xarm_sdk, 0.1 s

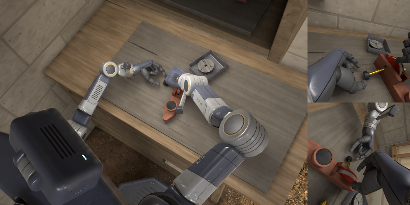R 560 60 111, 43 3 -90, -7 100 0, 17, tips 15 24 125, 15 69 126, 6 43 74, -10 40 66, -21 39 59. L 567 173 48, 5 -78 -63, -100 -7 0, 23, tips 15 -20 124, 15 -73 125, 7 -44 74, -10 -40 66, -22 -39 59. Base. Camera 96 -312 1165, 28 35 -89, 56 -82 -14
right.set_servo_cartesian([560.4, 60.1, 111.4, 179.9, 25.6, -175.8])
right.set_gripper_position(152)
right.move_thumb(15.2, 24.3, 124.7)
right.move_index(15.0, 69.5, 125.6)
right.move_middle(6.4, 43.3, 74.3)
right.move_ring(-9.8, 40.1, 66.4)
right.move_little(-21.4, 39.4, 59.4)
left.set_servo_cartesian([567.1, 173.1, 48.2, -179.8, -51.2, -86.3])
left.set_gripper_position(204)
left.move_thumb(14.7, -20.3, 124.3)
left.move_index(15.0, -73.1, 125.5)
left.move_middle(6.6, -43.5, 74.1)
left.move_ring(-9.9, -40.2, 65.8)
left.move_little(-21.6, -39.0, 59.3)
base.move(0.0, 0.0, 0.0)

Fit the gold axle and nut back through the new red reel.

right.set_servo_cartesian([562.5, 60.8, 103.7, 179.9, 25.6, -175.8])
right.set_gripper_position(154)
right.move_thumb(15.3, 23.9, 124.7)
right.move_index(15.5, 70.1, 125.7)
right.move_middle(6.3, 43.4, 74.5)
right.move_ring(-9.9, 40.2, 66.6)
right.move_little(-21.2, 39.4, 59.5)
left.set_servo_cartesian([566.9, 165.6, 42.5, -179.8, -51.2, -86.3])
left.set_gripper_position(205)
left.move_thumb(14.8, -20.0, 124.3)
left.move_index(14.5, -72.9, 125.5)
left.move_middle(6.4, -43.7, 73.5)
left.move_little(-21.6, -39.1, 59.5)
base.move(0.1, 0.0, 0.0)
